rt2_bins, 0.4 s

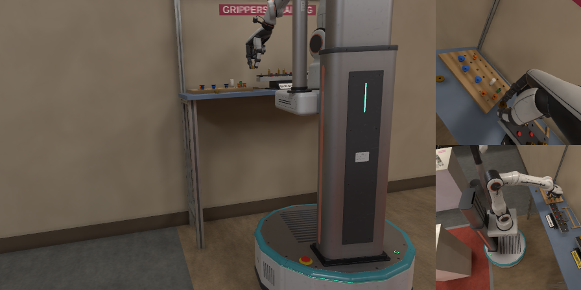R 520 202 990, 1 1 -100, 89 46 1, 5, tips 31 46 178, 31 88 181, 8 57 91, -14 53 84, -30 53 78. Base. Camera -1203 552 934, 97 -7 -21, -9 -100 -5

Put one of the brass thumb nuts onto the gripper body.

0 148 99 127 128 128 172 255 128 128 128 128 128 128 128 128 128 128 128 128 128 128 128 128 128 128
